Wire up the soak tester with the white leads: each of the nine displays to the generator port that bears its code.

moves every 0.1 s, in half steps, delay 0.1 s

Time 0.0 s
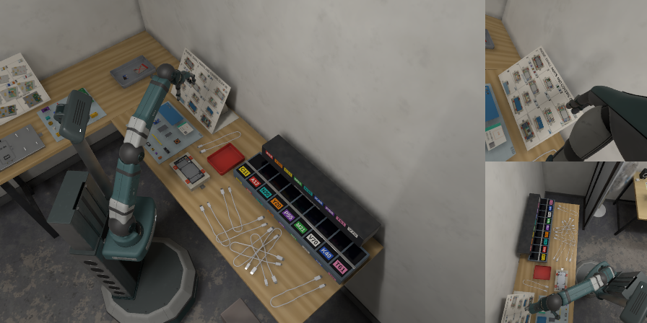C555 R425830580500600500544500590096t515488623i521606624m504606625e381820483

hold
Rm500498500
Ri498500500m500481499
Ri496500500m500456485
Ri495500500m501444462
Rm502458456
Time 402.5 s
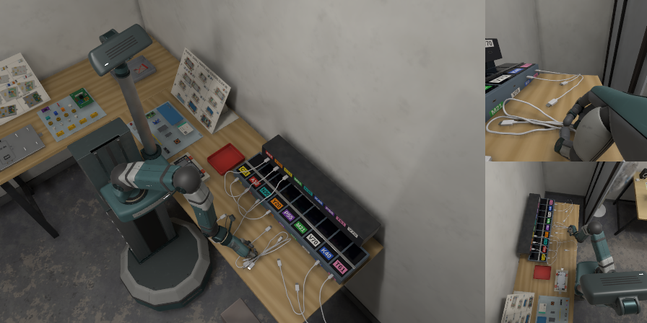C555 R501917421561574528546495411000t517537606i519557608m507544575e445795433

B460500500
B473500500
B486500500
hold
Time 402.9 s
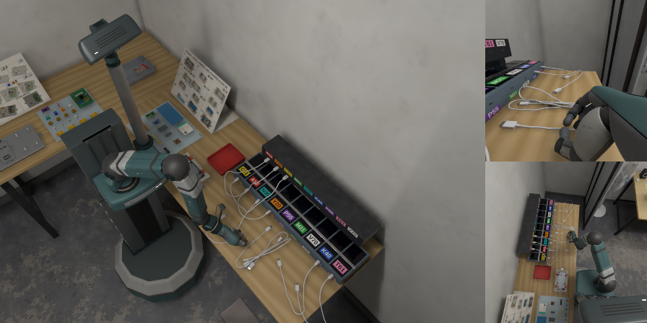C555 R492917433561574528546495411000t517537606i519557608m507544575e434795446

hold
hold
hold
R499498496495496504500t501493501i499507500
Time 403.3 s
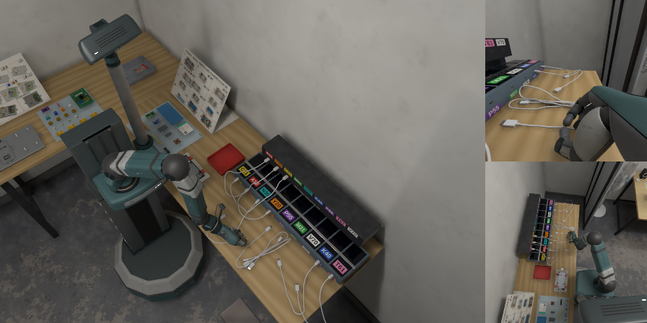C555 R492917433561574528546495411000t517537606i519557608m507544575e433795447

R497498487489492509500
R495496478479486515500
R492496471469480523500t500497499
R490494459461472532500
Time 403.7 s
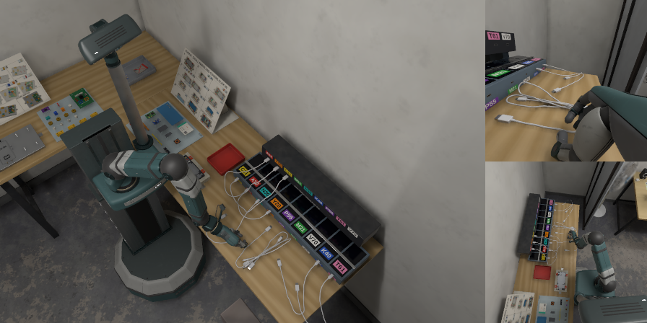C555 R491917430553582523553489416008t518531607i518564608m507544575e432793446

R488494450456464538500
R487494446452458542500
R486496445453454544500
R487496446456452541500
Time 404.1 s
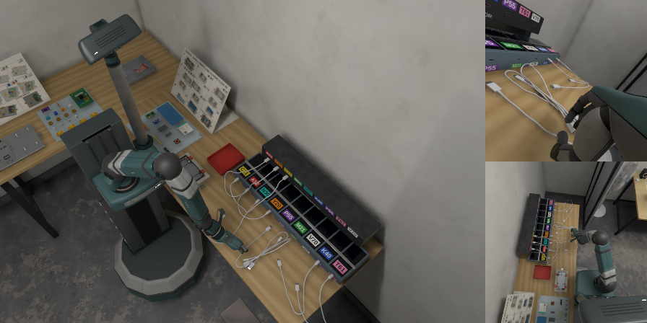C555 R487917419525597505577483438009t518530606i518564608m507544575e427788444

R484496449460452540500
R486496455467456535500
R488498463472464528500
R491500474482474520500
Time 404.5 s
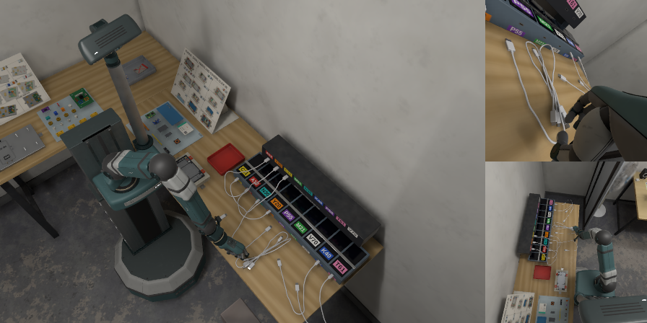C555 R484916409500598482595494469009t518530606i518564608m507544575e424785441

R493498482489484512500
R495498491495492507500
hold
hold
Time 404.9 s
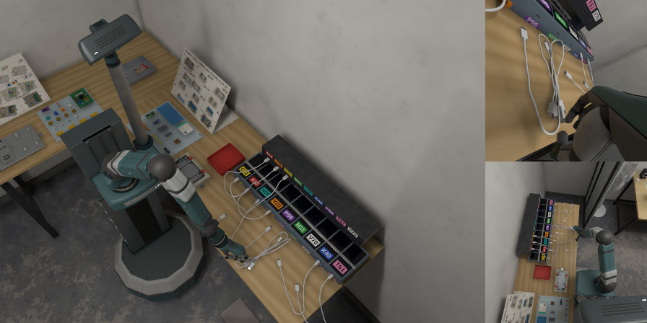C555 R482916405495597475598500480009t518530606i518564608m507544575e423785440

hold
R500510500
R500520500
R501534502
R501540502
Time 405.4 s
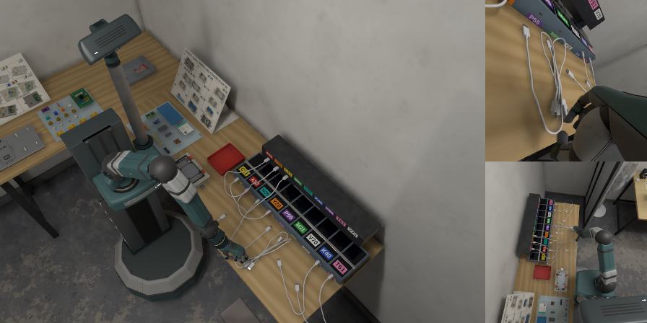C555 R482919405495597475598500480009t518530606i518564608m507544575e424786439

R498540501
R500530500
R500520500
R500512500
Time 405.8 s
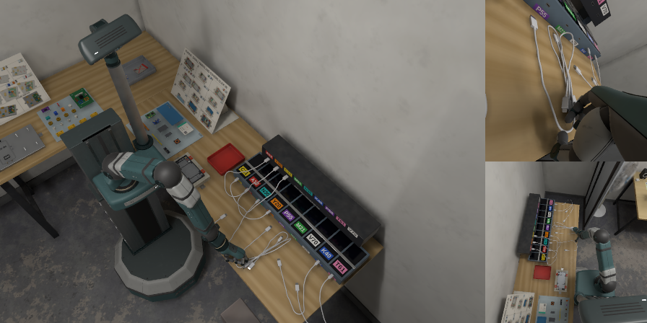C555 R482926405495597475598500480009t518530606i518564608m507544575e427792438

R498508501
hold
hold
hold
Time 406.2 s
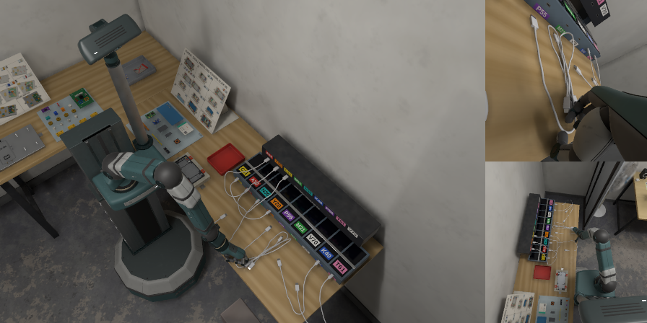C555 R483927406496597475598499480009t518530606i518563607m507544575e428793438

R497506500500498503500t500501500i500499500
Rt500505500i501496500
hold
Ri501496500
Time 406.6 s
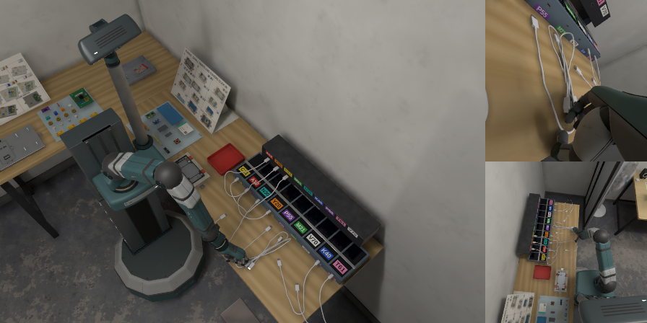C555 R483927405496597474598499480005t518532606i518562607m507544575e428793438

Rt500502500i501496500
Ri500496501
Rt500496500i500496501
Rt500496500i500496501
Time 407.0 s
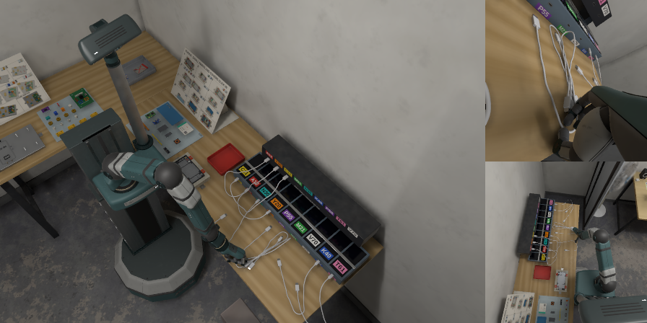C555 R483927406495597474598499480000t518535606i519556607m507544575e428794438

Ri501496500
Rt500499500i500500501
Rt500504499i500498499m500500499
Rt500507498i500496498m500500497
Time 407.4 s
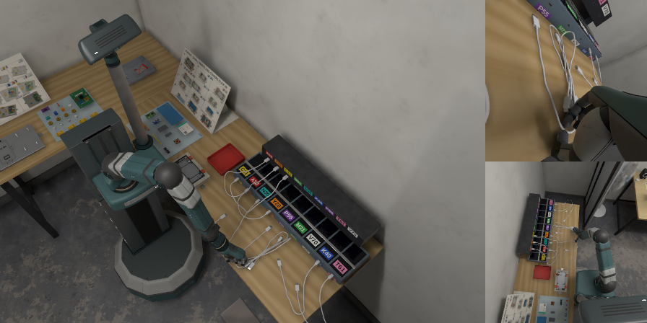C555 R483927406495597474598500480001t518532606i519553607m507544574e428793438

Rt501508497i501495497
R499502498t501506497i501495497m500500497
Rt501505498i501496498m500500497
Rt500503499i500497499m500500497
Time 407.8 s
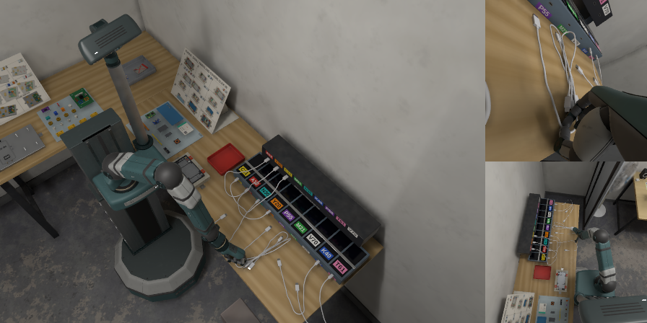C555 R483927406495597474598500480000t518537605i520551606m507544571e428794437

Rt500501500i500499500m500500497
Rt500502500i500498500m500500497
Rt500503499i500497499m500500497
R500500500t501504499i501496499m500500497
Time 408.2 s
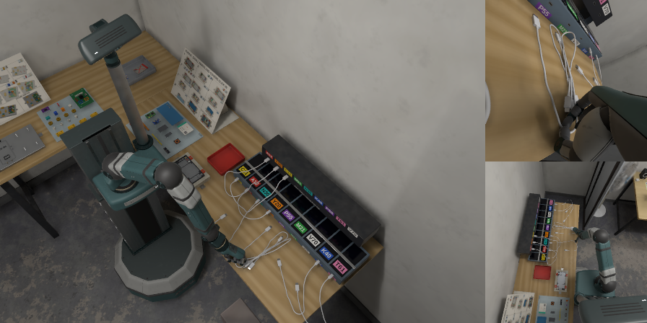C555 R483927405495597474598500480000t518537605i519551607m507544567e428794437

R500496500t501505498i501495498m500500497
R504484502503502500500t501506497i501494497
R511466501504504499500t501507497m500501498
R521448504507508496500t501505498i501496498
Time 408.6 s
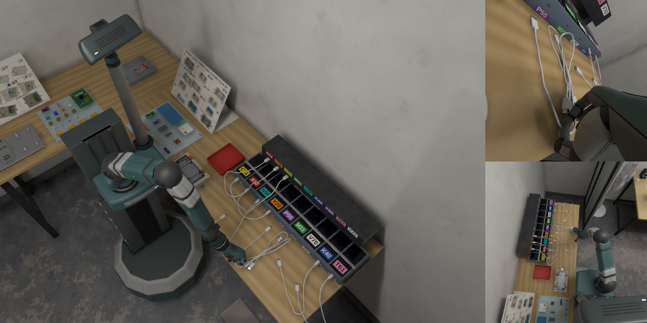C555 R483925406495597476598500479000t518537606i519550607m507544564e427793438

R531438506510512497500t500504499i500497499
R542430507515514496500m500500501
R552426507518518493500
R559422509519520492500i501496498
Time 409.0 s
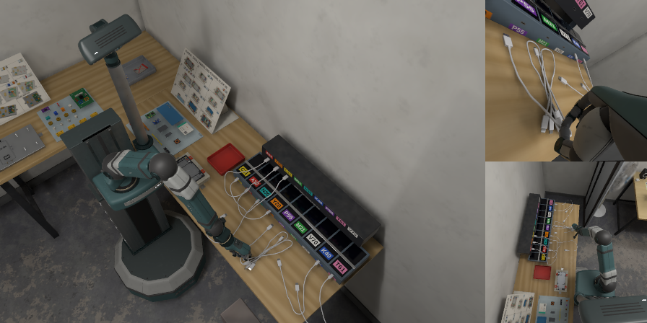C555 R490912407496599484596499471000t518538607i519550608m507545564e424785441

R562422509521520494500m500500501
R563426508521522494500
R568432507519522492500t500504498
R573438505520522489500t500505497i500496497
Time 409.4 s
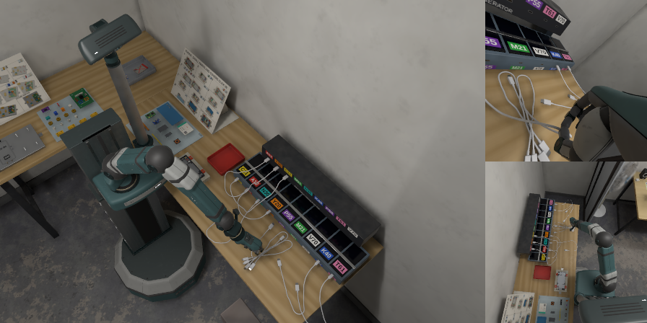C555 R505895409500600501589500455000t518537607i520550608m507545565e422779446

R579444502518524488500t501506497i501495497
R581450501518522488500m500500499
R582450500518522488500t501507496i501494496
R579452492514520489500t500508496m500500498
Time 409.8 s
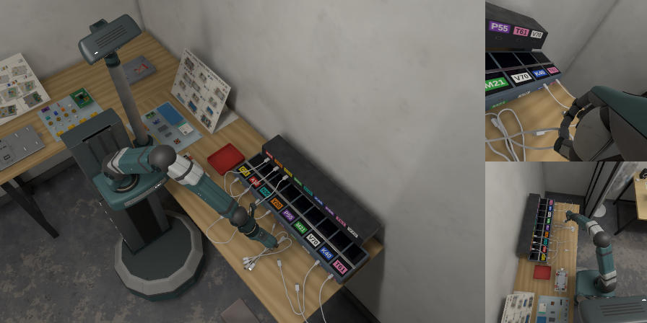C555 R520885410508599512582500442000t518538607i521550608m507545564e424781447

R576456482511514491500t500509495i500493495
R572460472506510492500
R572462465505510493500t501508496i501494496
R560454469503508495500
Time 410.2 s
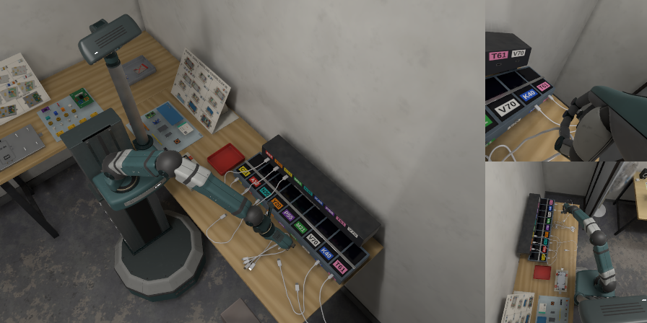C555 R536876406515597518575500434000t518539607i521548607m507545563e429788446

R543440477502504496500t500506497
R527424488500502497500t500505498i499496498
R513416494t500504498i499497498m500500501
R509422498m500500502
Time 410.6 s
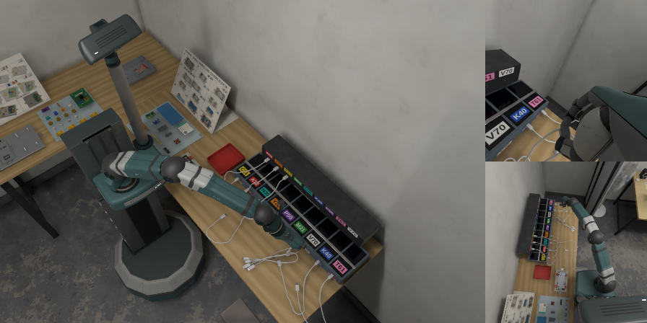C555 R544863402518597519573500432000t517539607i520549608m507545563e432795445

R504442499
R503466500t501505498i501496497
Rt501506497i501494496m500500499
R500496500t502506497i501497497
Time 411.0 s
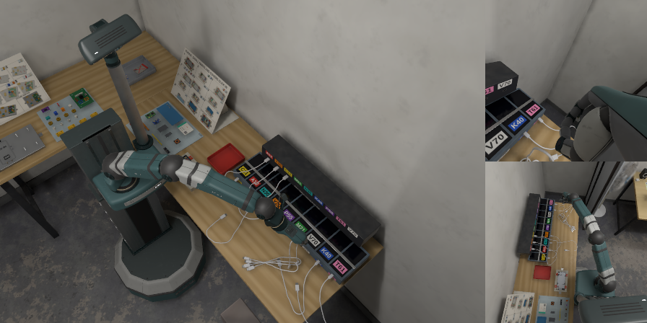C555 R545852402518597519573500432000t517539607i520549608m507545564e432793445

Rt502507497i500496497
Rt502507497
hold
Rt501501499i500499499m500501499
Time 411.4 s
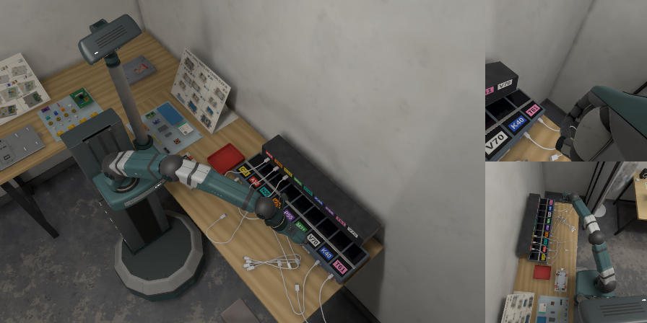C555 R545852402518597519573500432000t517540606i519550607m507545563e432793445

Ri500500499m500500501
Rm500499503
Rm499499504
Rm499500502
R498508507t500500499i500501500m500500502
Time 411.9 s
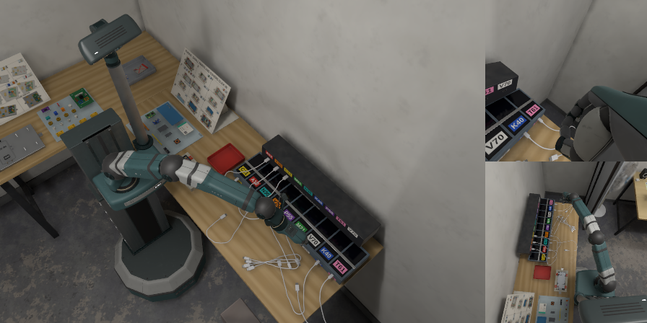C555 R545852402518597519573500432000t517540606i519551607m507544565e432793445

R494520515500498500500t501495500i500506500m500499504
R488540530498494501500t501492501i499511501m500498505
R483560545497490503500t501491502i499511501m500498504
R477576557497488503500t500495500m500501505
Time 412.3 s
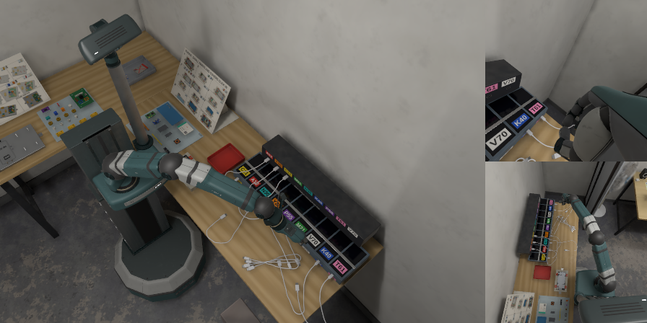C555 R544856405517597519574499433000t518536606i519557607m506543570e431791446

R474582563497488503500
R472586564497488503500
R472586564497488503500i500499500
R472588564498488504500
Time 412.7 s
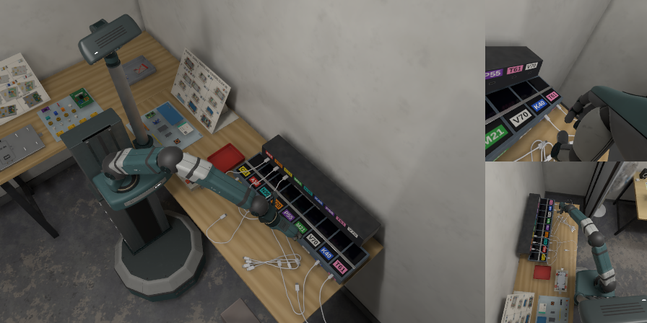C555 R539873417514597517580499440008t518531606i518564608m506544574e430787451

R469588564497488503500
R468588559497488503500
R467586561497488503500
R467586561497488503500
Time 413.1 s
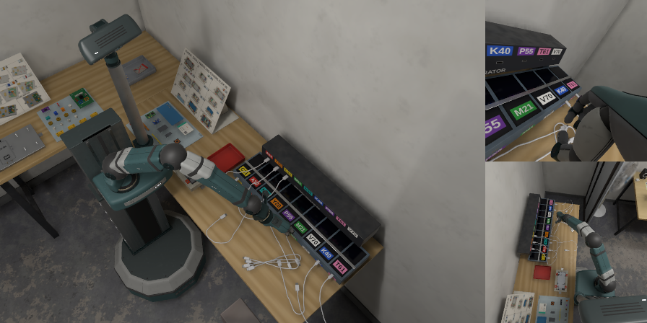C555 R532891430511598517585499447007t518531606i518563608m506544574e432788454

R467584561497488503500
R466576559497488503500
R465564562497486503500
R472546554498488501500
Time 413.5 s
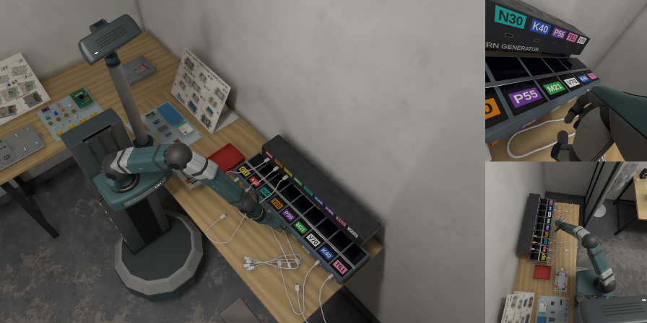C555 R524910443508599515590500456007t518531606i518563608m506544574e436793459

R482526541498492501500
R489512522
R495504509500498500500
hold
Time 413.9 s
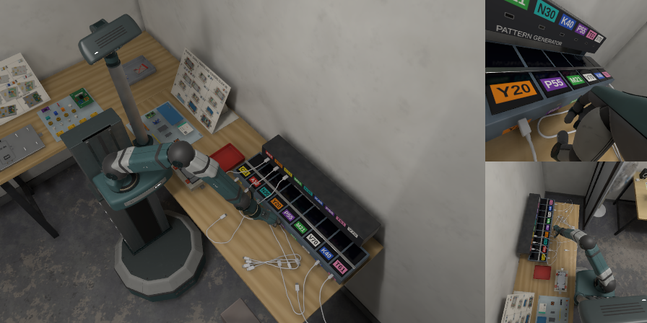C555 R521915450506599514592500461007t518531606i518563608m506544574e437794461

hold
R501506502
R503514503498498501500
R504526505497494503500
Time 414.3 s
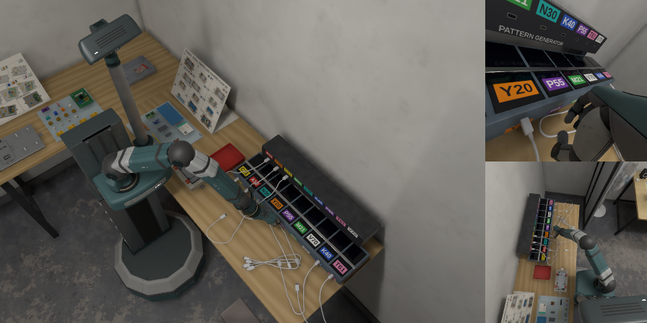C555 R521916451506599514592500461007t518531606i518563608m506544574e437794461

R504534507497492503500
R506536508496494501500
R504536505497496500500
R503530503498498501500
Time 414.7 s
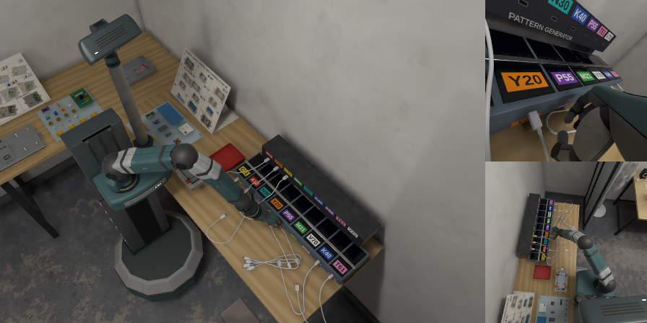C555 R522923452504599512594500466007t518531606i518563608m506544574e440801461

R498522501
R498514501
R500506500
R502502499
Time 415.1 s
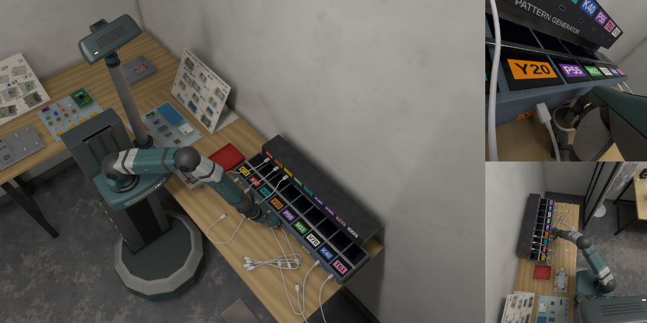C555 R522927452503599512594501466007t518531606i518563608m506544574e441803461

hold
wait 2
Rt500505500i500495499
hold
Ri500495500
